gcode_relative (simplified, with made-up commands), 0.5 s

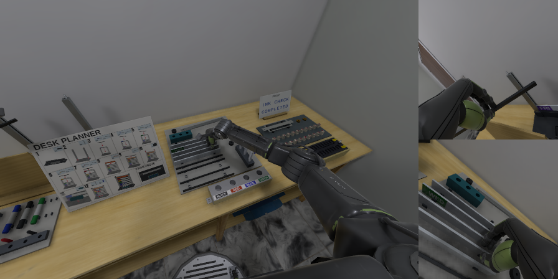R 635 -108 56, -1 -1 -100, 98 20 -1, 11, tips 15 34 124, 24 60 126, 6 60 125, -10 40 66, -22 39 60. L 526 648 339, 33 43 -84, -52 -66 -54, 0, tips 15 -41 123, 24 -54 125, 6 -54 125, -10 -43 56, -22 -42 51. Base. Head -9 46. Camera 103 -10 656, 69 -11 -72, -16 -99 0

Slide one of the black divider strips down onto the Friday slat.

T1 G91 G1 X-0.1 Y-0.1 Z-9.6 A0.0 B0.0 C0.0 S10.9
